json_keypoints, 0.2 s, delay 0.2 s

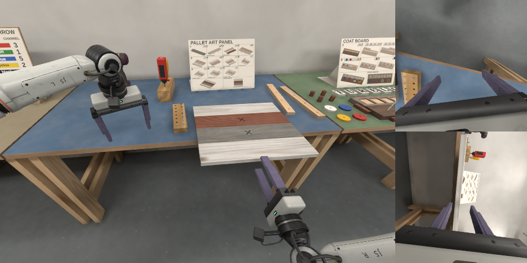R 487 -218 23, 100 7 0, 0 -4 100, 56. L 600 249 85, 15 8 -98, -50 87 0, 128. Base. Head 0 40. Camera 155 0 456, 77 0 -64, 0 -100 0
{"right": {"points": [367.3, -226.9, 22.8, 486.9, -216.8, -15.2, 487.2, -220.0, 60.5]}, "left": {"points": [581.6, 239.0, 203.2, 563.0, 312.9, 84.7, 636.8, 185.0, 85.3]}, "base": [0.0, 0.0, 0.000], "head": [-0.001, 0.699]}

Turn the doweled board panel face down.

{"right": {"points": [415.7, -218.6, 10.9, 535.1, -208.0, -27.6, 535.4, -207.9, 48.1]}, "left": {"points": [581.8, 239.1, 203.0, 563.0, 313.0, 84.4, 636.9, 184.7, 85.1]}, "head": [-0.002, 0.699]}
